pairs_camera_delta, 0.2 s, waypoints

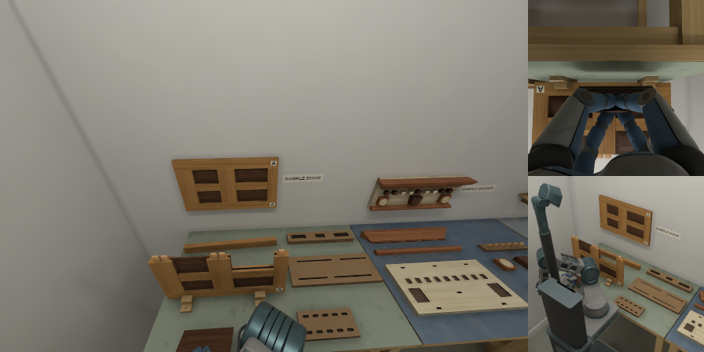R -180 524 508, -5 -9 99, -73 -68 -10, 8, tips 0 -12 157, 12 0 156, 0 15 157, -15 0 157. Base. Camera 784, 0 -86 -52

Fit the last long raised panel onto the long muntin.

position x=+5 y=-22 z=-2 rotation rx=-14.2 ry=+0.7 rz=-0.7 grip=-8 thumb thumb_x=+0 thumb_y=+36 thumb_z=-30 index index_x=-47 index_y=+0 index_z=-50 middle middle_x=+0 middle_y=-51 middle_z=-52 ring ring_x=+51 ring_y=+0 ring_z=-52 | base forward=+0 left=+0 turn_left=+0.0
